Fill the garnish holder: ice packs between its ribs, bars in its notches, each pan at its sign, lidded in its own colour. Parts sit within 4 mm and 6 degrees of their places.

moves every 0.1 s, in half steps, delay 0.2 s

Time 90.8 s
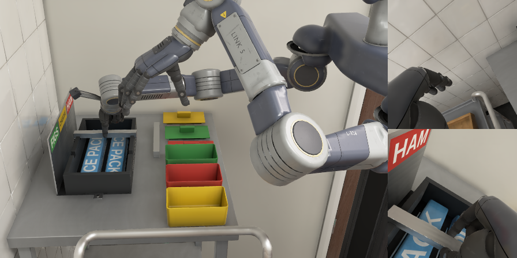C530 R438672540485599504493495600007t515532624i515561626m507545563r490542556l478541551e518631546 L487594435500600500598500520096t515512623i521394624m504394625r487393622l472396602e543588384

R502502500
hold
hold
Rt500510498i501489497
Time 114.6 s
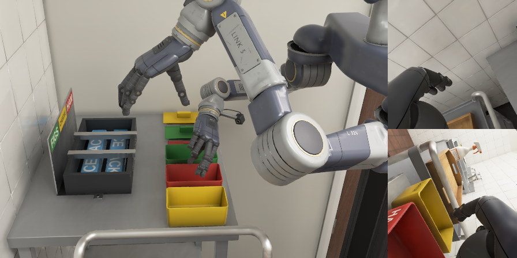C530 R509666487454581464524472407093t515492624i523599626m507601625r490540566l479539559e575650583 L487594435500600500598500521096t515512623i521394624m504394625r487393622l472396602e543588384

R503504512526514504500
R503502510522514501500
R501500508516510501500
R500500506510506501500
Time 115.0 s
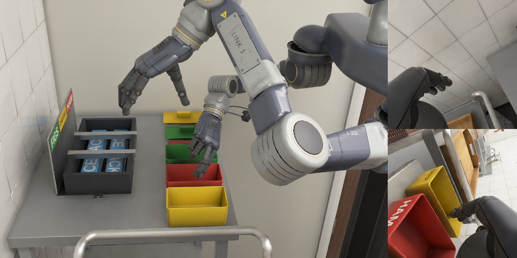C530 R509668491450585486513492401093t515492624i523599626m507601625r490540566l479539559e569642587 L487594435500600500598500521096t515512623i521394624m504394625r487393622l472396602e543588385

hold
hold
hold
R503502490
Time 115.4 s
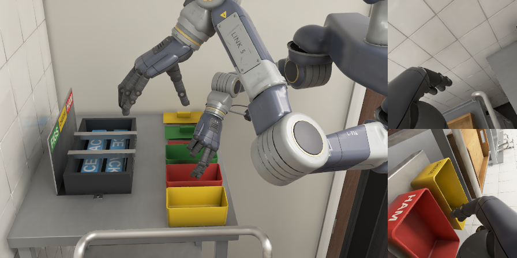C530 R509668493449586496508500400093t515492624i523599626m507601625r490540566l479539559e565640587 L487594435500600500598500521096t515512623i521394624m504394625r487393622l472396602e543588385

R503508482500502502500
R503520486
R504528494500500500500
R504530500
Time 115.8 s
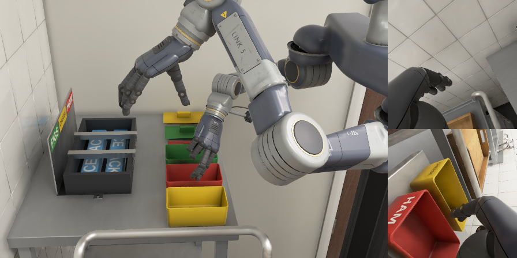C530 R509669492449586497507500400093t515492624i523599626m507601625r490540566l479539559e564641586 L488594435500600500598500521096t515512623i521394624m504394625r487393622l472396602e543588385

R502526500
R502514500
Ri501501499
Ri501502499
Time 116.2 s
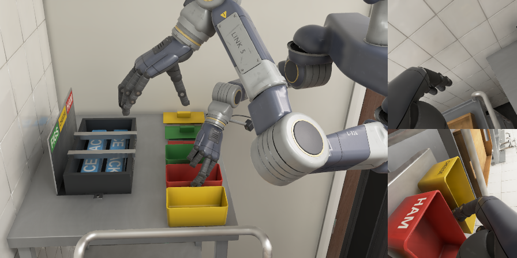C530 R509675491449586496507500400094t515492624i523599626m506601625r490540566l479539559e567644585 L488594435500600500598500521096t515512623i521394624m504394625r487393622l472396602e543588385

hold
Rt501502501
Ri501505498m500496500
Rt500501501m500495500
Rt501500500i501504499m500495500
Rm500495500
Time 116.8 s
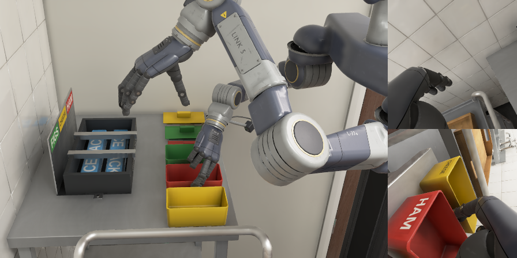C530 R509676491449586496507500400095t515491624i523600626m506600625r490540566l479539559e567644585 L488594435500600500598500521096t515512623i521394624m504394625r487393622l472396602e543588385

Rm500495500
Rm500499500
Rt500508502i500497501m500498500r500500499
Rt500516503i499493502m500495500r500500497l500500498
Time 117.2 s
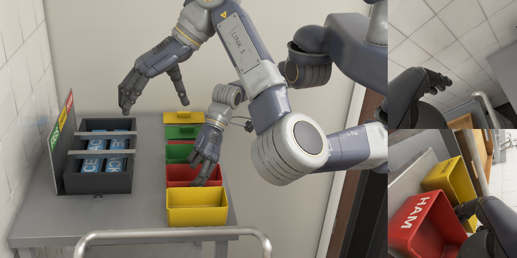C530 R509676491449586497507500400094t515490624i524604625m506594625r490540566l479539559e567644585 L487594435500600500598500521096t515512623i521394624m504394625r487393622l472396602e543588385

R502496498t500520504i499491503m500492500l501500497
R502482498t500516503m500490500r500500497
R500464500t500516502m500488499r500500497l501501497
R490440507m500489499r500500497
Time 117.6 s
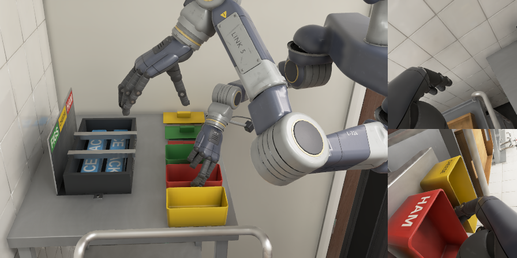C530 R509676491449586497507500400088t516495625i524601626m506595625r490540564l479539558e567644585 L487594435500600500598500521096t515512623i521394624m504394625r487393622l472396602e543588385

R477422517m500490499r500500497l500500498e467450514
R462420530r500500497l500500498
R447424541
R439434548t499517502i500495501r500501498l500501498
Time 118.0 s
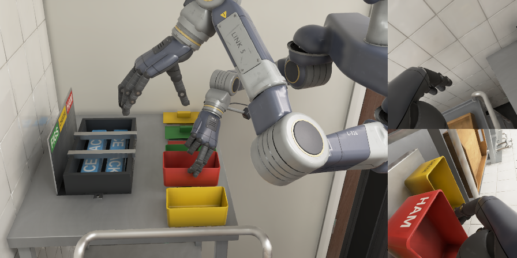C530 R506663493449586497507500400087t516494625i523600626m506593625r490540560l479540555e562637587 L487594435500600500598500520096t515512623i521394624m504394625r487393622l472396602e543588385

R435444552
R430452556
R428458559t500518503r500501499l500501499e480476499
R426466563e478476497
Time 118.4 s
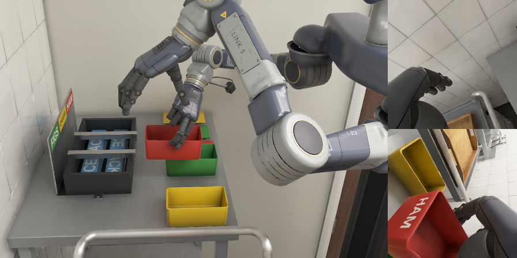C530 R492649503449586496507500400087t515494624i524599626m506593625r490541558l479541552e558629589 L487594435500600500598500521096t515512623i521394624m504394625r487393622l472396602e543588384

R426470565e476480494
R428476565i500496501m499492500r499501499e474482492
R428480565e469482488
R425486569e465486484
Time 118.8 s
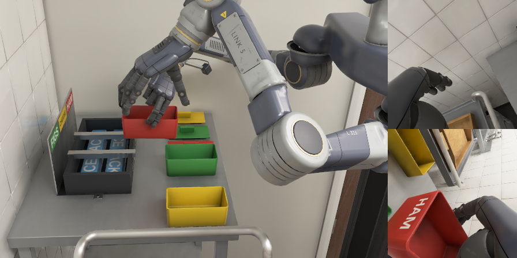C530 R475641518449586496507500400088t515493624i524599626m506592625r490542557l478541551e553624588 L487594435500600500598500521096t515512623i521394624m504394625r487393622l472396602e543588384

R427492569e463484482
R429500570e461482479
R429508572e459482475
R431520572e454486469
